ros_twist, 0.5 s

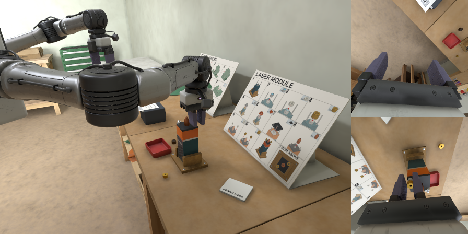R 433 -573 177, 0 0 -100, -87 48 0, 17. L 441 -80 330, 0 0 -100, 0 -100 0, 94. Base. Camera -128 -963 495, 69 60 -40, 63 -77 -6

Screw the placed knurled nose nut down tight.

right_twist: {linear: {x: -0.005, y: 0.004, z: 0.000}, angular: {x: -0.01, y: 0.00, z: -0.43}}
right_gripper: {position: 0.009}
left_twist: {linear: {x: 0.000, y: 0.000, z: 0.000}, angular: {x: 0.00, y: 0.00, z: 0.00}}
left_gripper: {position: 0.094}
cmd_vel: {linear: {x: 0.000, y: 0.000}, angular: {z: 0.000}}
